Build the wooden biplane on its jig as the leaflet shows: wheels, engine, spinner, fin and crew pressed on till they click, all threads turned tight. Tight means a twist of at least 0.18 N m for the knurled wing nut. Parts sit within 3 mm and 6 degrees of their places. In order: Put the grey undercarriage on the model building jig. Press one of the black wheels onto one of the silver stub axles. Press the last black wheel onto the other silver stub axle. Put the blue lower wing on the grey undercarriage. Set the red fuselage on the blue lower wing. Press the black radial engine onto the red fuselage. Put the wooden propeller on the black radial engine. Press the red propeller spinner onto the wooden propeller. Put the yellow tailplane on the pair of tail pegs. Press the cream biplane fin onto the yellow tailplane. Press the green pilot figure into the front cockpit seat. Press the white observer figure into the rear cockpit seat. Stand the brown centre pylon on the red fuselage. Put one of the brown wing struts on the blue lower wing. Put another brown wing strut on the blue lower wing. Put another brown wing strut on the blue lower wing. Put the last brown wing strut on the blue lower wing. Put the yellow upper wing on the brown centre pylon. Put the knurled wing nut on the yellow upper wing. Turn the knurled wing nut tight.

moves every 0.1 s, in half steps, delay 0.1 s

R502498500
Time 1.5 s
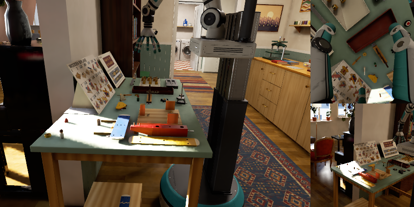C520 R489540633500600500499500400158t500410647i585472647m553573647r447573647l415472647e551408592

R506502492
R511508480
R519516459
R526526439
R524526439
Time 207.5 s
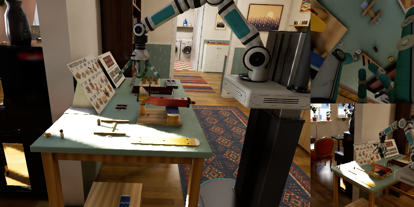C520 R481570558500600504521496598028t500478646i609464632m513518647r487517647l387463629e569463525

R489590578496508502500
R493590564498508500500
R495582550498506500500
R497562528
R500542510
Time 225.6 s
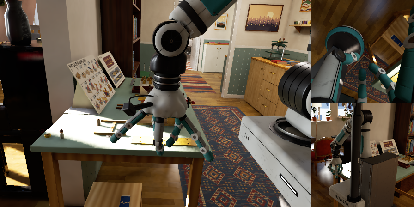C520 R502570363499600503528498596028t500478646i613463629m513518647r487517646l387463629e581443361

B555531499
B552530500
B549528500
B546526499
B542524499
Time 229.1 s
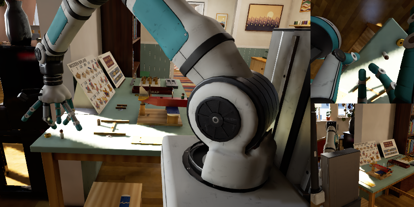C520 R412589432500600500527500596028t500478646i613463629m513518647r487517646l387463629e479475375

R474522575
R485526544
R494528516
R498518502
hold
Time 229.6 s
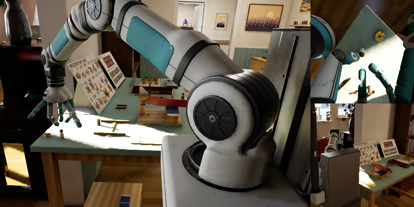C520 R406597450500600499527501596028t500478646i613463629m513518647r487517646l387463629e473493385

hold
hold
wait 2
R502496496
hold
R502496496
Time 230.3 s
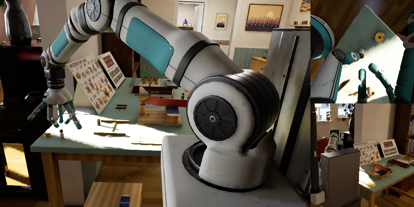C520 R405597450499600500527500596028t500478646i613463629m513518647r487517646l387463629e473493385

hold
hold
R502508496
R502520496
R502534496500500498500
R502542496
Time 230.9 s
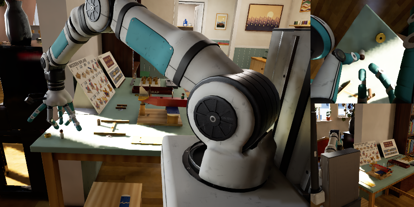C520 R406600449499600500527500596028t500478646i613463629m513518647r487517646l387463629e473494385

R502536496
R502522498
R502508498
hold
Rt500501500m499499500r501499500
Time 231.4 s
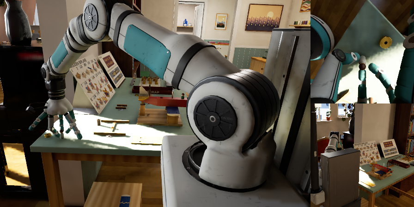C520 R405608449500600500527500596028t500478646i613463629m513518647r487517646l387463629e471498386

R502498498t500505500m497496500r503496500
hold
Rt500505500m497496500r503496500
Rt500505500m497496500r503496500
Rt500505500m497496500r503496500
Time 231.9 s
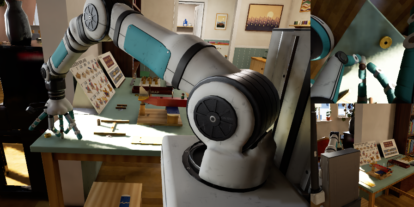C520 R405608449500600500527500596018t500483646i613463629m510514647r490513647l387463629e471498386

Rt500505500m497495500r503496500
Rt500505500m496495500r503496500
Rt500502499m498498499r501498499
Rt500505496i497501503m497495496r503495496l503501503
Ri495502505l505502505
